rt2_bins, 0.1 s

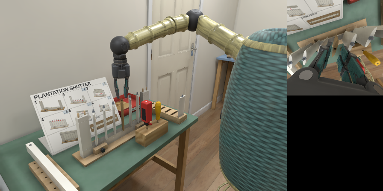R 683 -41 255, 0 0 -100, -71 -70 0, 26. Base. Camera 113 673 623, 48 -78 -39, -85 -53 0

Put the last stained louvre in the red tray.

0 128 128 121 128 128 128 196 128 128 128
